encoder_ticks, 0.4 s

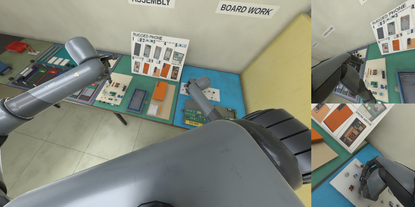R joints -11 28 -2 99 6 -55 37, 487 -442 7, 0 1 -100, 89 -46 0, 0, tips 17 35 107, 25 57 109, 6 44 72, -13 40 64. L joints 56 52 -59 118 39 -83 74, 582 78 268, 0 0 -100, -100 0 0, 96, tips 17 13 122, 29 -106 123, 6 -107 125, -18 -107 121. Torso joints 760. Base. Camera 111 -22 676, 45 -16 -88, -34 -94 0
1928,2361,2025,3171,2121,1418,2469,0,17,35,107,25,57,109,6,44,72,-13,40,64,2681,2637,1376,3393,2487,1099,2890,96,17,13,122,29,-106,123,6,-107,125,-18,-107,121,760,0,0,2048

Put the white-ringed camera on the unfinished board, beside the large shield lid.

1914,2368,2036,3217,2129,1385,2469,0,18,40,106,25,52,107,6,44,69,-13,40,61,2681,2637,1376,3394,2487,1098,2890,96,17,13,122,29,-106,123,6,-107,125,-18,-107,121,760,0,0,2048
